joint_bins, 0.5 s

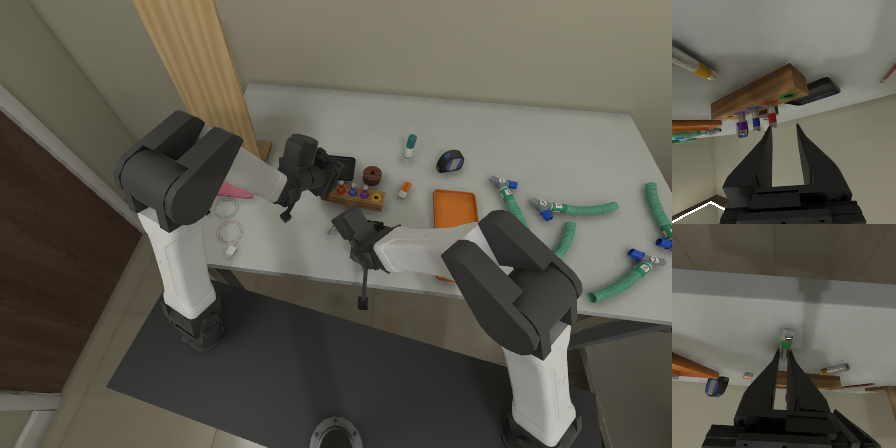R joints 55 37 108 7 118 42, 359 38 14, 61 7 -79, -11 99 0, 11. L joints 14 22 132 -29 82 -11, 502 179 81, 76 -32 -56, 44 89 9, 32. Camera 18 19 730, 49 14 -86, 28 -96 0

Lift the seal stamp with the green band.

119 121 117 158 103 140 2 128 128 128 128 128 128 108
